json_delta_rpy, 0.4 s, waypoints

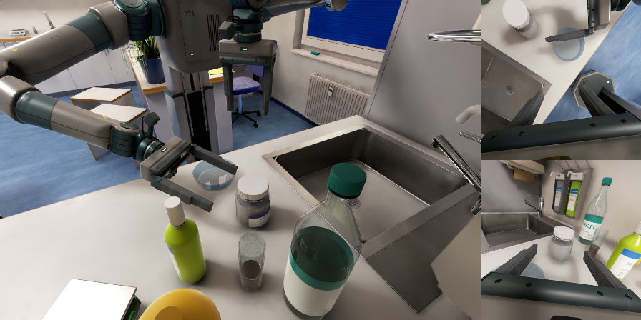R 678 -295 979, 82 51 -26, 53 -85 2, 119. L 552 -122 1075, 0 0 -100, -84 -54 0, 90. Camera 1010 -472 1326, -66 46 -60, 59 81 -2

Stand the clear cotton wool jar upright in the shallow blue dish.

{"right": {"position": {"x": 2.7, "y": 2.7, "z": -4.4}, "rotation": {"roll": 0.6, "pitch": 0.0, "yaw": -0.7}}, "left": {"position": {"x": -0.3, "y": -1.8, "z": -2.1}, "rotation": {"roll": -0.2, "pitch": 0.1, "yaw": -0.2}}}
